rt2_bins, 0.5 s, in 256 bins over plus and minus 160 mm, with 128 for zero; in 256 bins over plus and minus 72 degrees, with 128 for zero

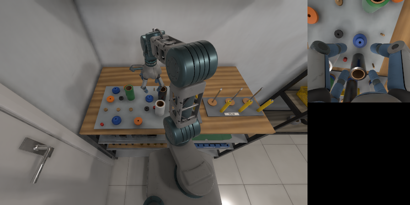R 513 195 148, -1 -1 -100, 82 -57 0, 78, tips 0 -49 158, 48 0 157, 0 49 157, -49 0 158. Base. Head 2 55. Camera 12 166 687, 57 2 -82, 3 -100 0

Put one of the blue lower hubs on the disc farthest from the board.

0 129 139 83 128 128 126 130 128 128 128 128 128 128 128 128 128 128 128 128 128 128 128 128 128
